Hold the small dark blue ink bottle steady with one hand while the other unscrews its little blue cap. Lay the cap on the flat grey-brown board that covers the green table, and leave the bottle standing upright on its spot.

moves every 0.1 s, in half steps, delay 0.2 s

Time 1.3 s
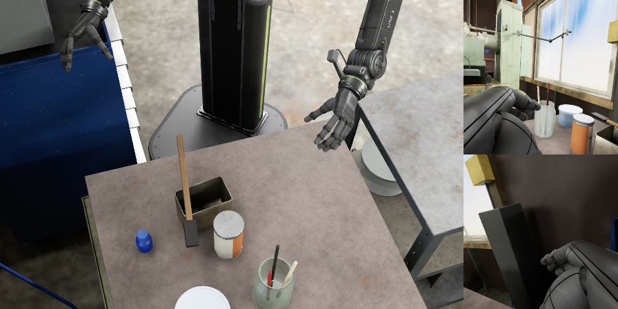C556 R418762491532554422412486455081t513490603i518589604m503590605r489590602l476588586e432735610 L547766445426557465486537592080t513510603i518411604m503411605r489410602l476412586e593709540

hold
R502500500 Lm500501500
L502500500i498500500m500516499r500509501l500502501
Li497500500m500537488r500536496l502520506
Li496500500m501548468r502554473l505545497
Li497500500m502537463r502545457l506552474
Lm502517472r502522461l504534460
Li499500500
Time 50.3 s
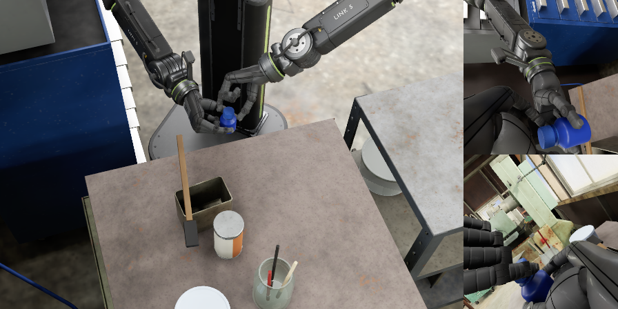C556 R501762446596516476475500403014t513521604i514556605m505538552r491536547l482535543e430726537 L501752447465569437589503454021t513484605i513437606m505463562r492466554l482467548e590677488

L504504502473520523500
L506504500471520527500l501500501e505546530
L506504500469520527500
L504504498469520527500
L502506500469522527500
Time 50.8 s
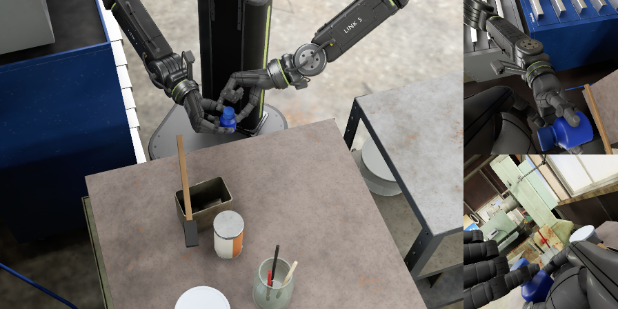C556 R501762446596516476475500403014t513521604i514556605m505538552r491536547l482535543e430726537 L501753448450555433582507443021t512484605i512437606m505463562r492466555l482467549e593686494

L502506500469522527500l500501500
L502506500469522527500
L502506500469522525500
L500506500471522525500
L500506500471522525500
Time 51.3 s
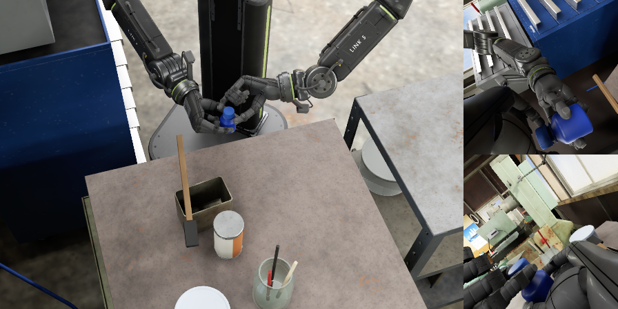C556 R501762446596516476475500403014t513521604i514556605m505538552r491536547l482535543e429726537 L501753447430527434570508429021t512484605i512437606m505463562r492466556l482467550e591695498

L500506500471522525500
L500506500471522525500
L500506500473520523500
L498506500477518521500e459532485
L498504500481514515500
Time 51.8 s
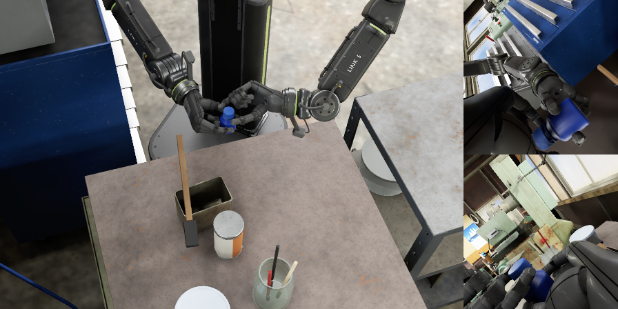C556 R501762446596516476475500403014t513521604i514556605m505538552r491536547l482535543e429726537 L501753447417500444556503417021t512484605i512437606m505463562r492466556l482468550e584705498

hold
hold
hold
hold
L494496500504502502500t500497500i500503500
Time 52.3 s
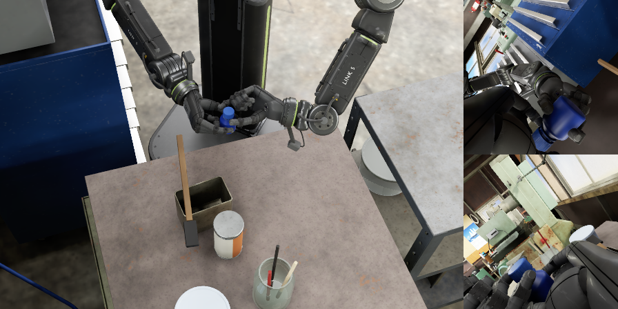C556 R501762446596516476475500403014t513521604i514556605m505538552r491536547l482535543e430726537 L500754447413485453548498412021t512484605i512437606m505463562r492466556l482468550e578710496

Rt505531487i505471486m500499501r500500501 L488494496508504502500t501493499i501509498
Rt507544474i508459472l500500501 L488496496508504502500t502477494i503525493m500500498r500500498l500499499
Rt507545473i509458471m500500501 Lt500496500i500505500m500500501r500501500l500499500
Rt505545472i510458470 L498498502t499502501i499497501m500500501r500500501
Rr500501499l500500499 Lt501483494i502515494m500500499r500500499l501500500
Rt503544473i510457470 Lt505464482i507533481m500500497r500500497l500500498
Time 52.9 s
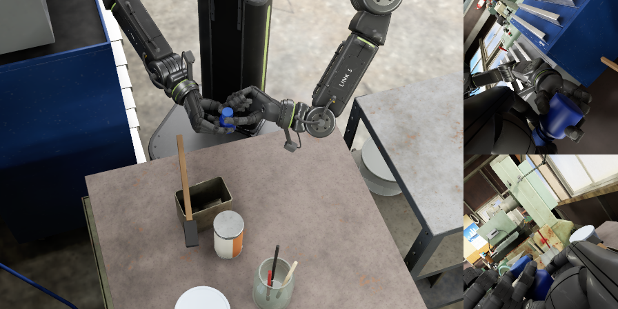C556 R501762446596516476475500403012t516522604i513555604m505538551r491536548l481535543e430726537 L498753446412485454546502411007t513476603i513448604m505463561r492466555l482467549e577711495

Lt507455471i509539471r500500497l501500498
L502500504t506459473i509536473m500500497r500500497l500500498
Lt506460473i509535473m500500497l501500498
Lt505461474i508534474m500500498r500500498
Lm500500498r500500498l500500498
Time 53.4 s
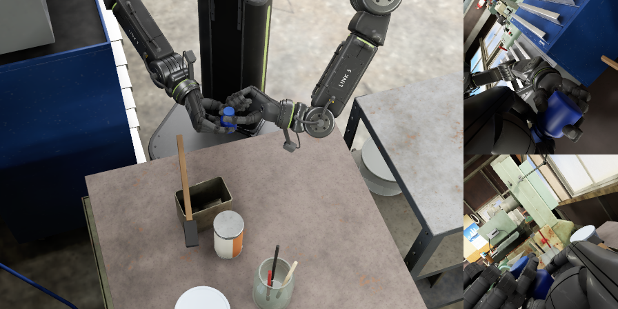C556 R502762447596516476476499403013t515522604i513556604m505539552r491537547l481535542e430726537 L498753446412485454546502411000t514470602i514454602m505463558r492466553l482467548e576711494

Lt506462474m500500498r500500498l500500498
hold
Lt506464475i508535473m500500498r500499498l500499498
hold
L504500506500490500500
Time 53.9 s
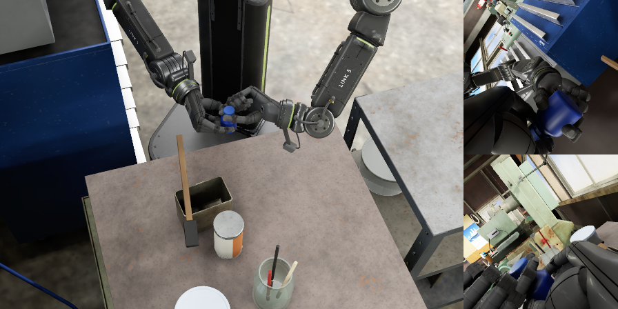C556 R502762447596516476476499403013t513522604i513555604m505539552r491537547l481535542e430726537 L498753446412485454546502411000t513468602i514453602m505462555r492467550l482467545e576711494

L504500508502472500500
L502500508502450500500t506465476m500501499r500499499l500499499
L502500510504430500500
L502500512504420500500
L502502512506418498500
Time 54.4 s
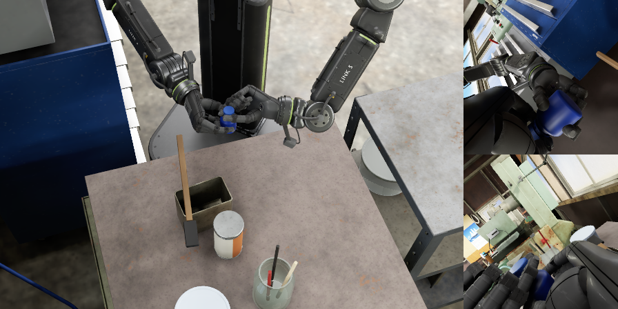C556 R502762447596516476476499403013t513522604i513555604m505539552r491537547l481535542e430726537 L498753445417485446554503416000t513468601i514453602m505461553r492466548l482466543e580711498

Rt506545471 L504502510506434498500t506465476i507532475r499499499
L506504510504458498500
hold
R498500496500502500500 Lt506464475i507531476
hold
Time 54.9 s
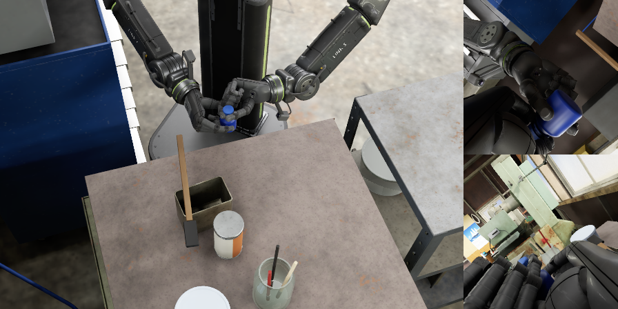C556 R502762447596516476476499403013t514522604i513554604m505539552r491537547l481535542e430726537 L499753445456487411589504455000t514468601i515457601m506462550r491464547l482465543e583717517

hold
L502498502500500500500
hold
hold
hold
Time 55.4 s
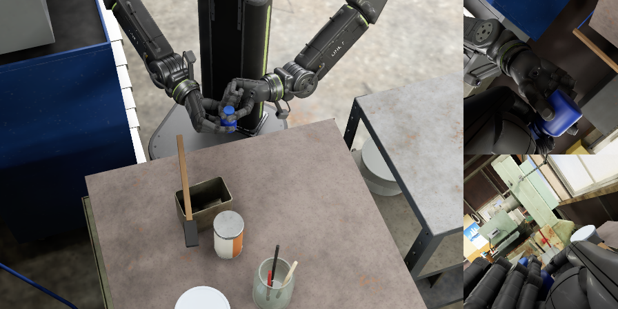C556 R502762447596516476476499403013t513521604i513554604m505539552r491537547l481535542e430726537 L499753444458487410590504458000t515468602i515457601m506462549r491464547l482465543e583717518

L502502506
L502500502500500500500
hold
hold
L502500504
